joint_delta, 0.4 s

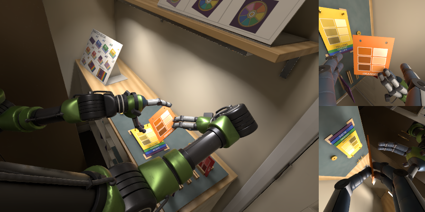R joints -5 31 75 -143 95 45, 590 -2 1090, -48 76 -44, -71 -4 70, 0, tips 0 -7 145, 12 7 146, -12 7 146. L joints -32 -15 126 -50 -33 -138, 526 61 1097, 75 -4 -66, 65 -13 75, 126, tips 0 72 145, 12 -71 147, -12 -71 147. Torso joints 735. Camera 263 -350 1527, 44 66 -61, 87 -48 11

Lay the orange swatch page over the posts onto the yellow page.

R500500499501500500500t500520488i500483491m500481490 L519538421463533548500i500500500m500500500
